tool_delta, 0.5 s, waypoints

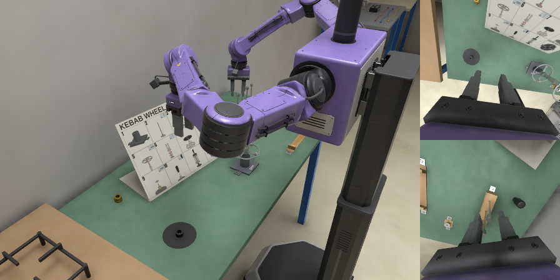R 123 671 1415, 1 100 0, -100 1 6, 36. L -80 537 886, -1 100 0, 56 1 83, 40. Base. Camera 865, 0 55 84, 100 0 0

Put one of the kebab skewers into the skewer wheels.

R500500501500500500464 L500500500 B500500500
